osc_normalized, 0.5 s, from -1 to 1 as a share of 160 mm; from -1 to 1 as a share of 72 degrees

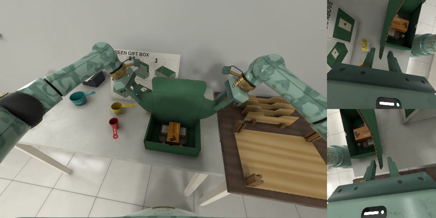R 506 -229 1060, 7 46 -88, 99 -14 0, 33. L 556 113 1061, -7 -47 -88, -99 14 1, 36. Base. Head 0 49. Camera 114 0 1476, 66 0 -75, 0 -100 0

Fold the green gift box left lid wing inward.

[0.004, 0.030, -0.056, 0.000, 0.000, 0.001, 0.53, -0.007, -0.040, -0.078, 0.000, 0.000, 0.000, 0.35, 0.000, 0.000, 0.000, 0.000, 0.000]
